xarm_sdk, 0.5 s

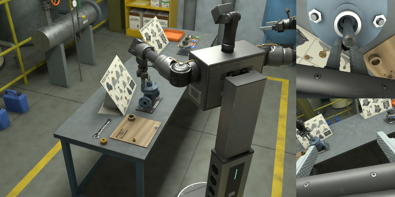R 334 -521 1393, 82 49 -29, 50 -87 -4, 110. L 636 209 976, 0 0 -100, -98 19 0, 16. Base. Camera -1101 979 2118, 76 -35 -55, -42 -91 0
right.set_servo_cartesian([333.7, -520.8, 1393.4, -171.5, -73.0, 21.8])
right.set_gripper_position(850)
left.set_servo_cartesian([636.4, 209.1, 976.2, -179.8, 0.0, -101.2])
left.set_gripper_position(127)
base.move(0.0, 0.0, 0.0)

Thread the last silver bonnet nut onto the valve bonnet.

right.set_servo_cartesian([333.6, -520.8, 1393.4, -171.5, -73.0, 21.9])
left.set_servo_cartesian([635.3, 209.6, 976.1, -179.9, 0.0, -102.2])
left.set_gripper_position(243)
